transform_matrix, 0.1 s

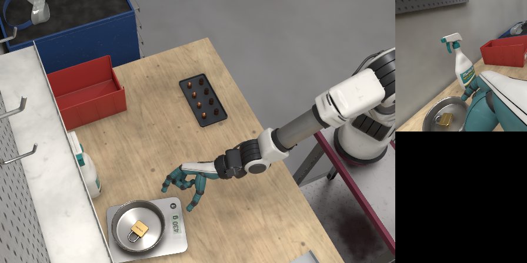R 927 -97 150, 70 37 -61, 46 -89 0, 47, tips 15 4 124, 15 89 126, 7 44 74, -10 40 66. Camera 1106 343 1300, -23 -45 -86, -91 41 3
matrix: 0.545 0.464 0.698 0.927 0.285 -0.886 0.367 -0.097 0.789 -0.001 -0.615 0.150; gripper: 0.047; thumb: 0.015 0.004 0.124; index: 0.015 0.089 0.126; middle: 0.007 0.044 0.074; ring: -0.010 0.040 0.066

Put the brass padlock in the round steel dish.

done
